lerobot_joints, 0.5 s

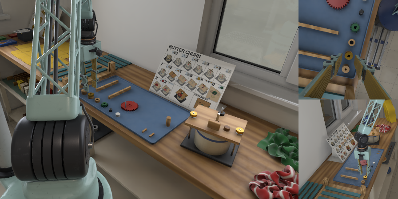R joints -48 41 107 0 32 134, 529 554 81, 0 0 -100, -100 -7 0, 44. Torso joints 167. Base. Camera -148 -395 716, 67 53 -53, 65 -76 7
{"j1.pos": -48.1, "j2.pos": 41.0, "j3.pos": 107.2, "j4.pos": -0.4, "j5.pos": 31.9, "j6.pos": 134.1, "grip.pos": 25, "t1.pos": 166.8, "forward.pos": 0.0, "left.pos": 0.0, "turn_left.pos": 0.0}

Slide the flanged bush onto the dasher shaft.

{"j1.pos": -48.0, "j2.pos": 43.2, "j3.pos": 108.1, "j4.pos": -0.3, "j5.pos": 28.7, "j6.pos": 134.0, "grip.pos": 25, "t1.pos": 166.7, "forward.pos": 0.0, "left.pos": 0.0, "turn_left.pos": 0.0}
